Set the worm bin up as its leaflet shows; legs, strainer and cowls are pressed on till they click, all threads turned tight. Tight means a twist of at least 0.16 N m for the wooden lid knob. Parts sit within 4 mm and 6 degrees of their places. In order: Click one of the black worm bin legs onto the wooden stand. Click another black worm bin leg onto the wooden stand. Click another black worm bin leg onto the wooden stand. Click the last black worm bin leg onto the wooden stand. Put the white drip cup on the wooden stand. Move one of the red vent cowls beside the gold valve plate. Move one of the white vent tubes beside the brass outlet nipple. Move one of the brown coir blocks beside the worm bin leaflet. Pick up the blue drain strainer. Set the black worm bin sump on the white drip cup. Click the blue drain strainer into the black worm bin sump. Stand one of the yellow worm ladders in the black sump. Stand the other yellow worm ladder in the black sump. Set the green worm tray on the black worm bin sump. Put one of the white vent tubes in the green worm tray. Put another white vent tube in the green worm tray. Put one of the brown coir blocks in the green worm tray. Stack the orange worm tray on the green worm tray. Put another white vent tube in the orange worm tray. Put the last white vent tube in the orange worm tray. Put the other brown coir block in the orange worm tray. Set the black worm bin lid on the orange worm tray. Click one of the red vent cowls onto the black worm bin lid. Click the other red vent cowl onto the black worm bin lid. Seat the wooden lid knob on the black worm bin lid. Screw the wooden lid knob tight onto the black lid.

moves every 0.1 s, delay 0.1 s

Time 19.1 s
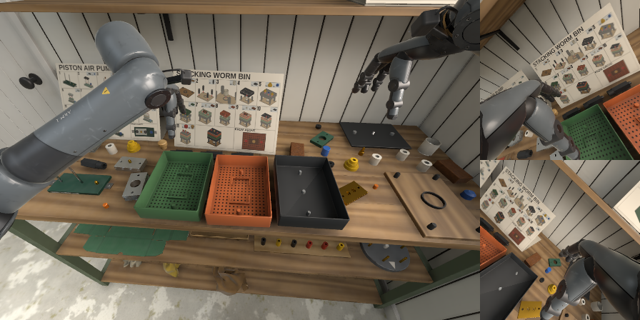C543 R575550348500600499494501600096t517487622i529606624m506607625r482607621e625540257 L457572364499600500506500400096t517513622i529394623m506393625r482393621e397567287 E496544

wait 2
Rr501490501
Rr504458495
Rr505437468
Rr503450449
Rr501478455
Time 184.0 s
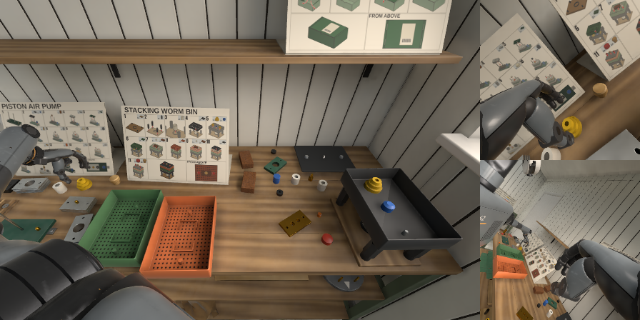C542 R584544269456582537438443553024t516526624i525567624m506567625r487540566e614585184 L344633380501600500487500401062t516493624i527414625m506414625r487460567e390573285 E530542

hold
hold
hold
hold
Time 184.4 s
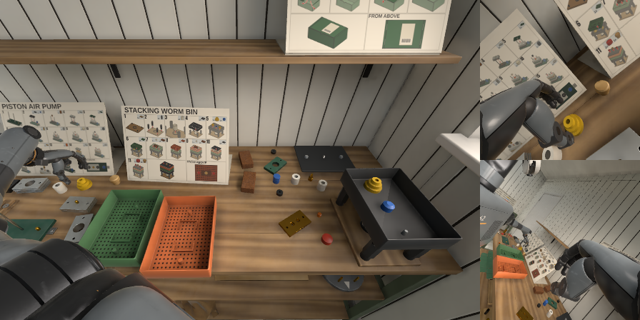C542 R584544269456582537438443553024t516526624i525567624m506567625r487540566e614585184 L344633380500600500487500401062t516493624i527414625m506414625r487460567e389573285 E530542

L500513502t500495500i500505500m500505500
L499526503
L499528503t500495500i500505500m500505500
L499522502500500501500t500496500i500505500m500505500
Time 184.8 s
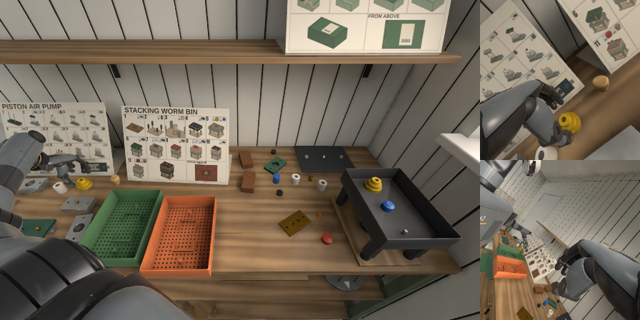C542 R584544269456582537438443553024t516526624i525567624m506567625r487540566e614585184 L344641381500600500487500401053t516488624i527419625m506419625r487460567e393577290 E530542

L500514501t500496500i500505500m500505500
L500507500t500496500i500505500m500505500
L500502499t500496500i500505500m500506500
Lt500496500i500505500m500506500
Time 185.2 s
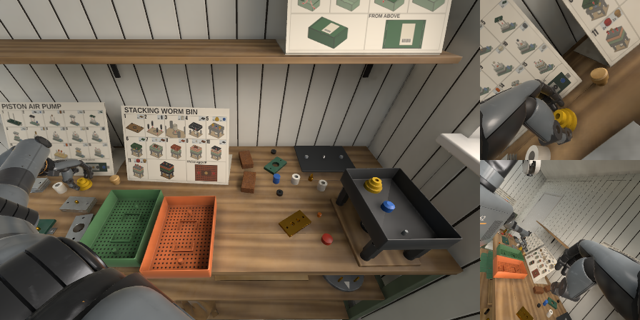C541 R584544269456582537438443553024t516526624i525567624m506567625r487540566e614585184 L344645381500600500487500401042t517484624i526425625m506425625r487460567e395578293 E530542

Lt500496500i500505500m500506500
Lt500496500i500505500m500506500
Lt500496500i500505500m500506500
Lt500501500i500505500m500501499
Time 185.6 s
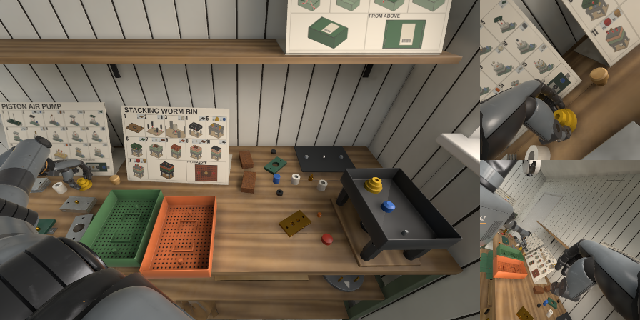C542 R584544269456582537438443553024t516526624i525567624m506567625r487540566e614585184 L344645381499600500487500401033t517481624i525432625m506430626r487460567e394578292 E530542

Li500505500m500500499
Li500505500
Lt501493499i500502499m500503499
Lt501484497i500504498m500507498r500500498
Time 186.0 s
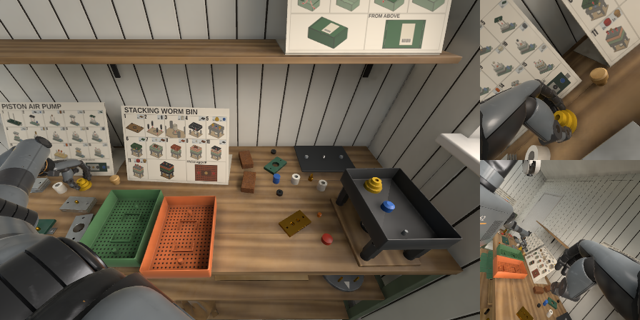C542 R584544269456582537438443553024t516526624i525567624m506567625r487540566e614585184 L344645381500600500487500401032t516482624i525435625m506431624r487460567e394578292 E530542

Lt502482497i500505498m500508498r500500497
Lt501484497i499508498m500507498r500500497
L500500500t502482496i499510497m500509497r500500497
Lt502479495i499512497m500510496r500500497
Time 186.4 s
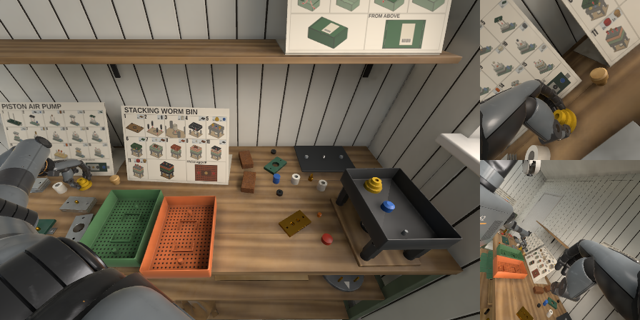C542 R584544269456582537438443553024t516526624i525567624m506567625r487540566e614585184 L344645381499600500487500401028t516478623i525435624m506433624r487460563e394578292 E530542

Li499511497r500500497
Lt502478494i499512496m500511496r500500497
Li499512497r500500497
L501498500
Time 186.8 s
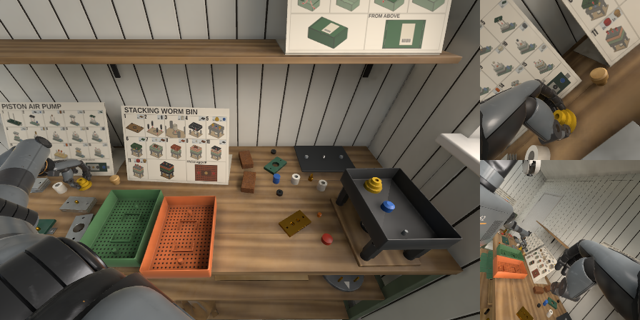C542 R584544269456582537438443553024t516526624i525567624m506567625r487540566e614585184 L344645381499600500487500401027t516478623i525435624m506433624r487460559e394578292 E530542

L506486500499499498500e492492490
L513472499497499496500i499512496r500499499e486485484
L530464499493500491500t503476494
L547464499490501486500t503473492i499514495m500513495r500499499
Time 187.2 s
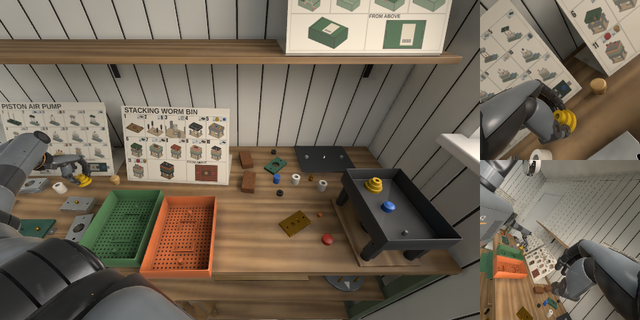C541 R584544269456582537438443553024t516526624i525567624m506567625r487540566e614585184 L351636381506600495488496401027t516478623i525436625m506433624r487459558e390573287 E530542

L558467500488501484500t504470491i499515495m500514495r500499499
L562474500487503483500t504469490i499516494m500515494r500499499
L565481499488506485500r500499499e499491504
L567486499490508488500
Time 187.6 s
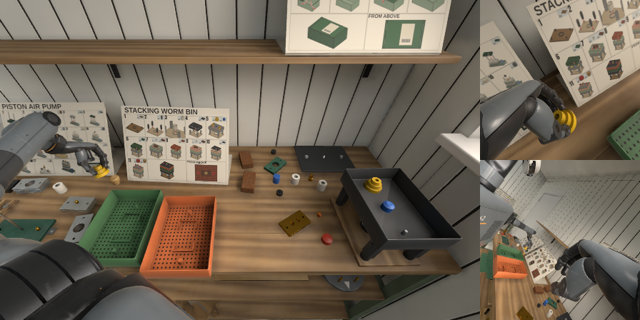C542 R584544269456582537438443553024t516526624i525567624m506567625r487540566e614585184 L378624380527593477480482404027t516478623i525436624m506434624r487458557e388568285 E530542

L569490498493510492500
L570493498494512494500
L571496497495513496500
L572498497496514498500e504498511
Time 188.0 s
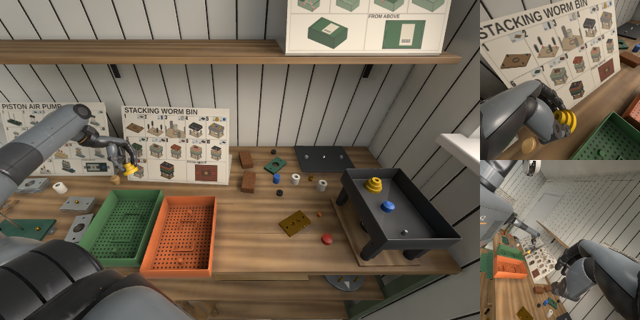C541 R584544269456582537438443553024t516526624i525567624m506567625r487540566e614585184 L408621379530588463463475411026t516478623i525436624m506434624r486458556e389568287 E530542

L571500496497514499500e505496514
L571499496497514499500
L571499495498513499500
L571499494498511499500
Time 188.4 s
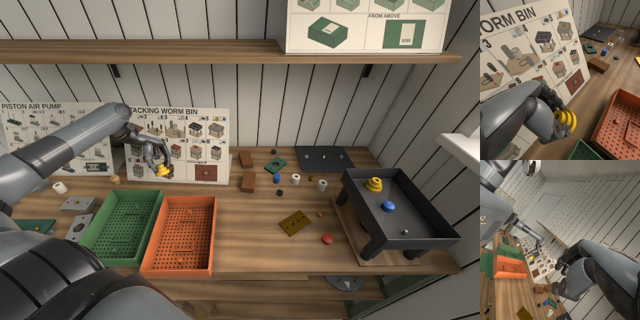C542 R584544269456582537438443553024t516526624i525567624m506567625r487540566e614585184 L438621376521586453445471422026t516478623i525436624m506434624r486458556e392567294 E530542

L570499492499510499500
L571497492500509498500
L571495491500507498500e517508522
L570494491500506498500e519509522
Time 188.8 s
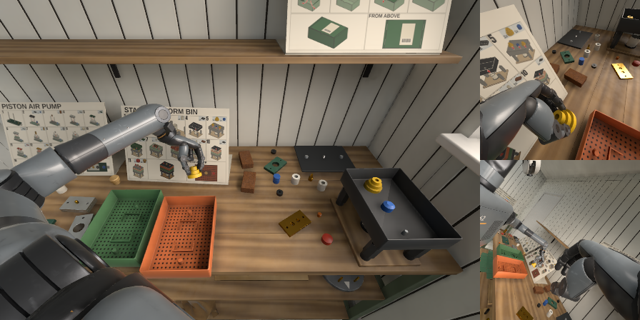C542 R584544269456582537437443553024t516526624i525567624m506567625r487540566e614585184 L468621372516585449435470430026t516478623i525436624m506434624r486458556e399571303 E530542

L570492490501505497500
L569490489503504496500
L568488489504505496500
L568486489504506497500
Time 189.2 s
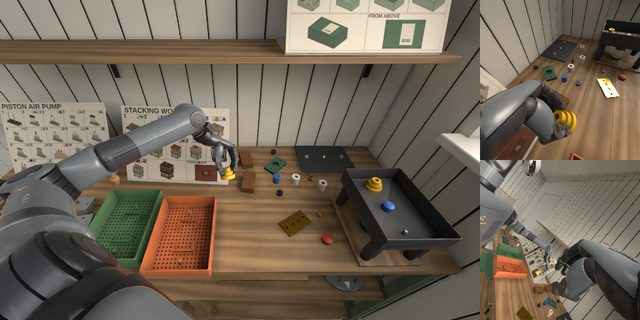C542 R584544269456582537438443553024t516526624i525567624m506567625r487540566e614585184 L498617367515585450429475435026t516478623i525436624m506434624r486458556e409576312 E530542

L568483489505506497500
L569482489506508498500
L568481488507510499500
L568480488508511499500
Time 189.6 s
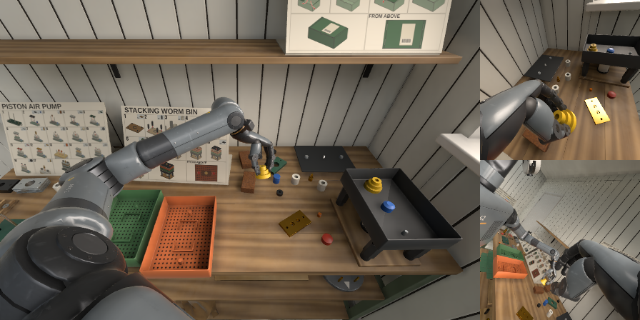C542 R584544269456582537438443553024t516526624i525567624m506567625r487540566e614585184 L527610362511589455420481442026t516478623i525436624m506434624r486458556e427580323 E530542

L568479487509513499500
L566480485510514500500
L566481481510515501500
L566483478510515501500
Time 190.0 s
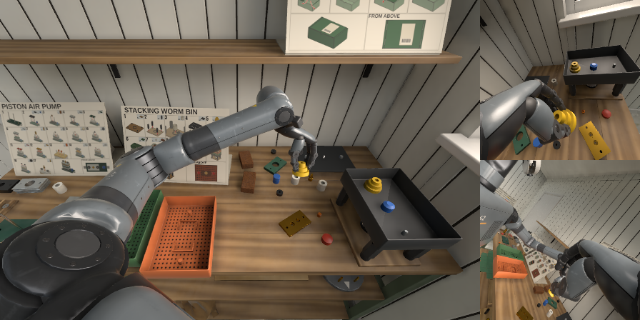C542 R584544269456582537437443553024t516526624i525567624m506567625r487540566e614585184 L556602356502594465410487458026t516478623i525436624m506434624r486458556e452578331 E530542

L565485474511514501500
L563489469511512500500
L559497463511508499500
L554505459510505498500e541495491
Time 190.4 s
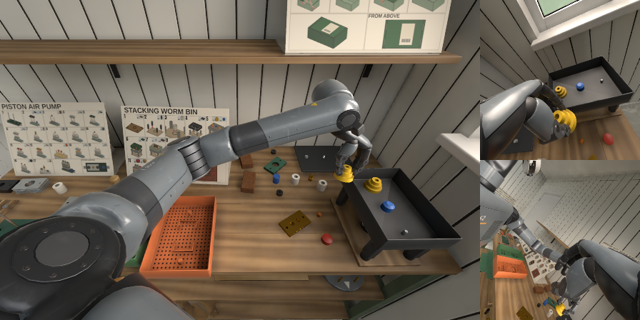C542 R584544269456582537438443553024t516526624i525567624m506567625r487540566e614585184 L583597343496598480404491473026t516478623i525436624m506434624r486458556e476573331 E530542

L550511454509501497500
L546515451509499497500
L539517452508499497500
L532518457507499497500
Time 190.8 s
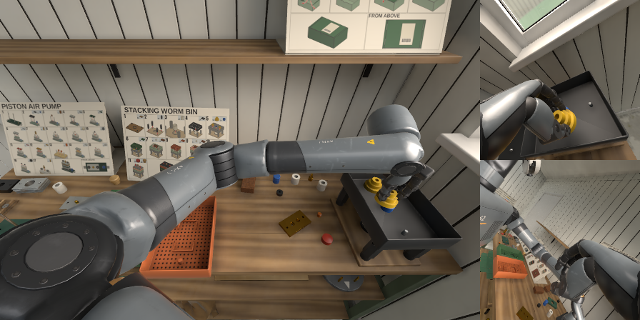C542 R584544269456582537438443553024t516526624i525567624m506567625r487540566e614585184 L603603323499600493404497473026t516478623i525436624m506434624r486458556e492573324 E530542

L523518467506499497500
L515516477505500498500t505469490i499515495
L506510489t505472492i499514496m500514495
Lt504478495i499511497m500511496r500499500
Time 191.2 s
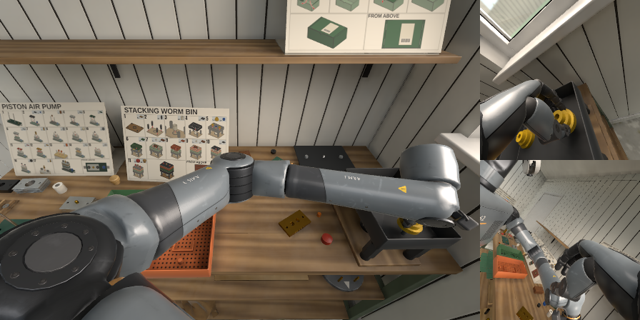C541 R584544269456582537438443553024t516526624i525567624m506567625r487540566e614585184 L610609313501600500404501473027t517478623i525436625m506434624r486458556e498576320 E530542

hold
hold
hold
L500502500499500499500
L500505500
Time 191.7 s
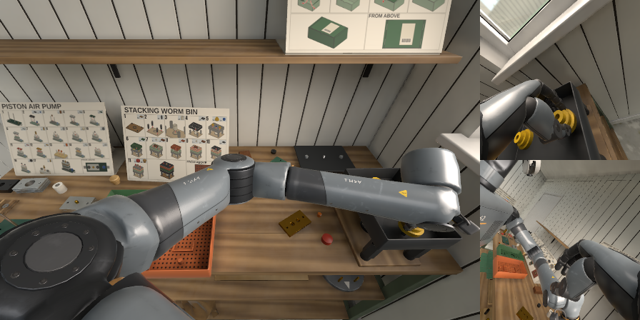C542 R584544269456582537438443553024t516526624i525567624m506567625r487540566e614585184 L610609313501600500404501473027t517479624i525436625m506434624r486457556e498577319 E530542

L499506501
L499506501499500500500
L500505500
L500505500
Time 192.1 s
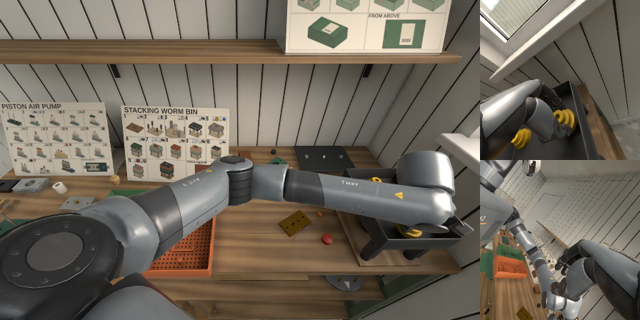C542 R584544269456582537438443553024t516526624i525567624m506567625r487540566e614585184 L610612313502600498404501473027t517479624i525436625m506434624r486457556e497578319 E530542

L500505500
L500505500
L500506500
L500506500t501477494
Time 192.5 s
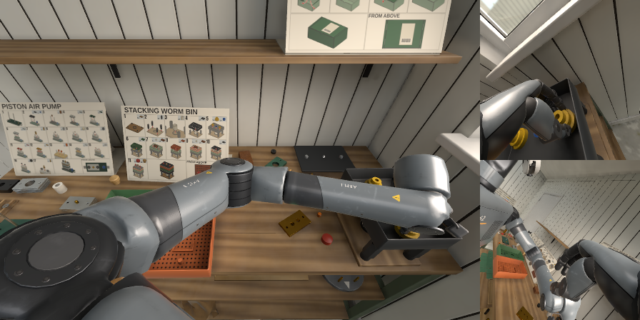C542 R584544269456582537438443553024t516526624i525567624m506567625r487540566e614585184 L610614313502600499404501473027t517479624i525436625m506434624r486457556e497579319 E530542

L500506500
L500505500
L499505500
L499505500
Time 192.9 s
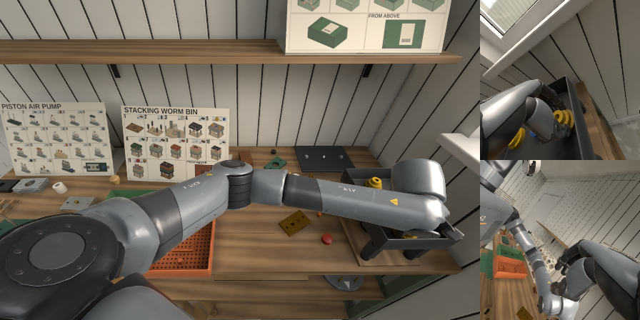C541 R584544269456582537438443553024t516526624i525567624m506567625r487540566e614585184 L610617313502600498404501473027t516478624i525436625m506434624r486457556e497580318 E530542

L500500500
Lt503475493i499513496m500512495
hold
hold
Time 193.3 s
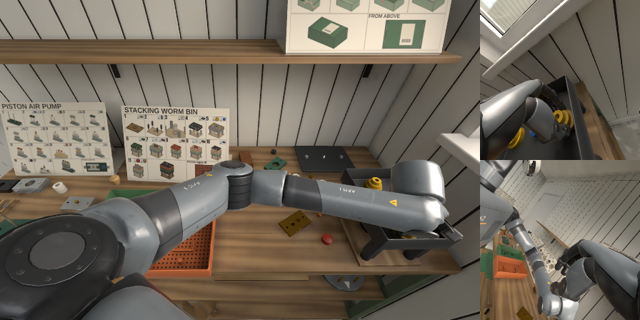C542 R584544269456582537438443553024t516526624i525567624m506567625r487540566e614585184 L610617313502600498404501473027t516478624i525436625m506434624r486457556e497580318 E530542

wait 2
L500499500t502477494i499511496m500511496
Lt501489498i500505498m500505498
Lt500501500i500499500m500499500
hold
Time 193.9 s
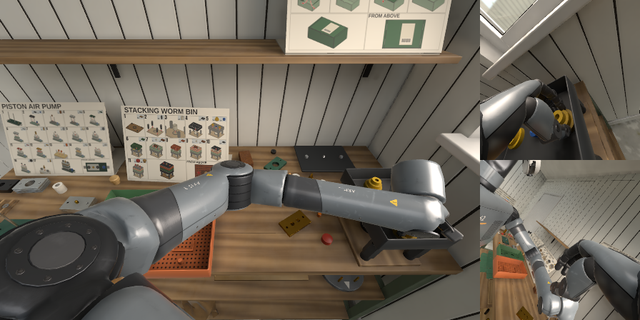C542 R584544269456582537438443553024t516526624i525567624m506567625r487540566e614585184 L610617313502600498404501473030t516480624i525435625m506433624r486457556e497580318 E530542

Lt500501500i500499500m500499500
L499497500t500501500i500498500m500498500
L499485500t500503500i500496500m500496500
L497472502t501508500i501488500m500490500r500502504
L488461506500500499500t501508500i501486500m500489500r500501505
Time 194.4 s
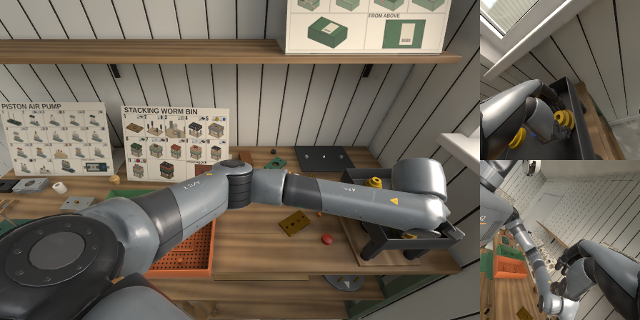C542 R584544269456582537438443553024t516526624i525567624m506567625r487540566e614585184 L610612313502600498404502473036t516483624i526431625m506429625r486457556e497578319 E530542

L476459511t500504500i501490500r500501505
L460471518500501498500r500501505
L448487524500502498500t500499500r500501505
L443498526500503498500r500501504e443509517
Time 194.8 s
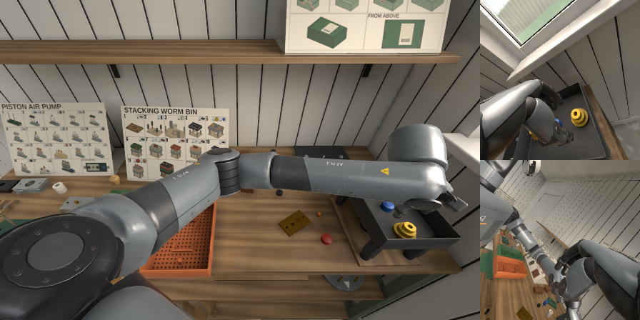C541 R584544269456582537438442553024t516526624i525567624m506567625r487540566e614585184 L598599319505600499404505474052t517488624i527419625m506419625r487459563e483577327 E530542

L442502526500502498500e439507513
L443503524499502498500
L443503524500502498500
L442504523500502498500
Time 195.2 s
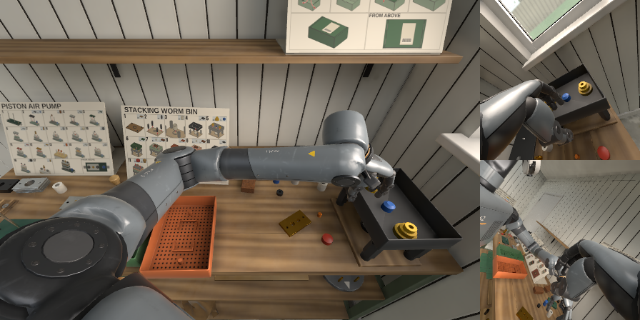C542 R584544269456582537438443553024t516526624i525567624m506567625r487540566e614585184 L573599330509600499403509477052t517488624i527419625m506419625r487459566e456580330 E530542

L441504522500502498500
L441505521500502498500
L440505520500502498500
L439506518500502498500
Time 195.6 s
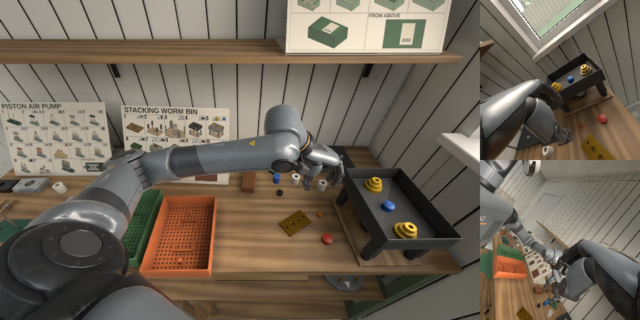C542 R584544269456582537438443553024t516526624i525567624m506567625r487540566e614585184 L548600339513599500403513480052t517488624i527419625m506419625r487459566e429579325 E530542

L440506516500502498500
L440506515500502498500
L442506513500502498500
L448506510500502498500
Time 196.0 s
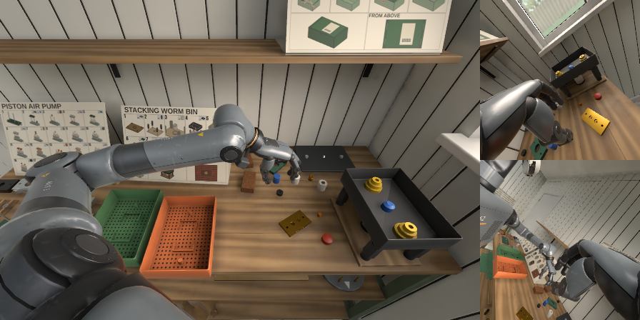C542 R584544269456582537438443553024t516526624i525567624m506567625r487540566e614585184 L523602346517599501403517483052t517488624i527419625m506419625r487459566e405568311 E530542

L453506507
L457506506499501499500
L460505505500502499500
L460505504500502498500
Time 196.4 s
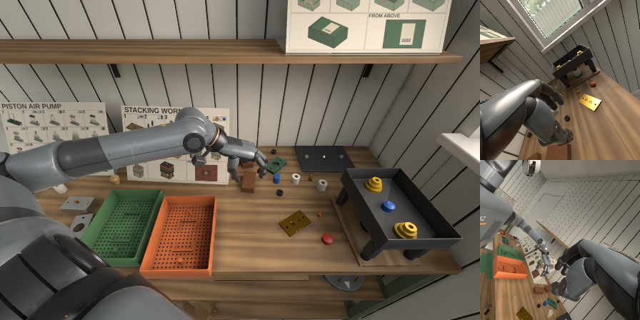C541 R584544269456582537438442553024t516526624i525567624m506567625r487540566e614585184 L503604349520598500403520485052t517488624i527419625m506419625r487459566e394562299 E530542

L456506503
L447508502500501498500
L440509501500502498500
L437510499500502498500
